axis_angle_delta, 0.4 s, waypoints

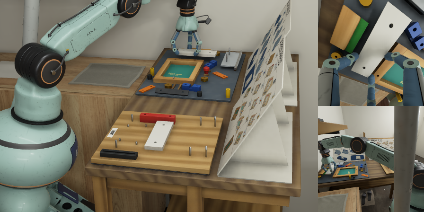R 506 438 50, 0 0 -100, -38 -93 0, 70, tips 0 -42 147, 38 22 146, -37 22 146. Base. Camera 150 -1589 766, 10 90 -42, 99 -13 -3

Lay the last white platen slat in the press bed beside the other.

position: 0.1 -0.1 2.2; rotation: -0.09 -0.06 0.99 0.3; gripper: 5.5; thumb: 0.0 0.5 -0.1; index: -0.1 -0.4 -0.1; middle: 0.1 -0.4 0.0
